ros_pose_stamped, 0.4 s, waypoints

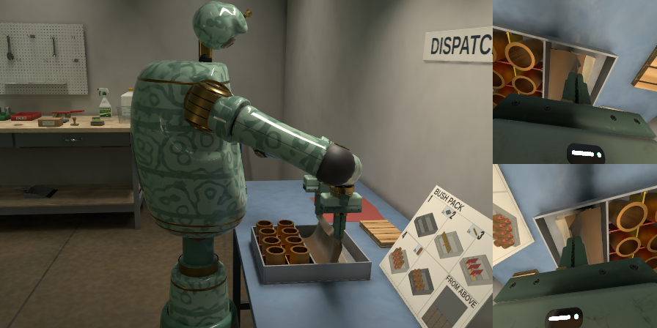R 410 -105 126, 0 0 -100, -100 -1 0, 2. L 405 93 125, -1 0 -100, 100 0 -1, 3. Base. Camera 16 -1267 634, 10 96 -24, 100 -10 1
right_pose: {position: {x: 0.4101, y: -0.1054, z: 0.1263}, orientation: {x: 0.710, y: -0.705, z: -0.001, w: 0.001}}
right_gripper: {position: 0.0025}
left_pose: {position: {x: 0.4046, y: 0.0926, z: 0.1251}, orientation: {x: -0.707, y: -0.707, z: 0.005, w: 0.005}}
left_gripper: {position: 0.0027}
base: {forward: 0.0000, left: 0.0000, turn_left: 0.000}

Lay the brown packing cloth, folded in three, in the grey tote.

right_pose: {position: {x: 0.4456, y: -0.1055, z: 0.0949}, orientation: {x: 0.709, y: -0.705, z: -0.009, w: 0.011}}
right_gripper: {position: 0.0000}
left_pose: {position: {x: 0.4408, y: 0.0924, z: 0.0945}, orientation: {x: -0.707, y: -0.707, z: 0.015, w: 0.012}}
left_gripper: {position: 0.0041}
base: {forward: 0.0000, left: -0.0001, turn_left: 0.000}
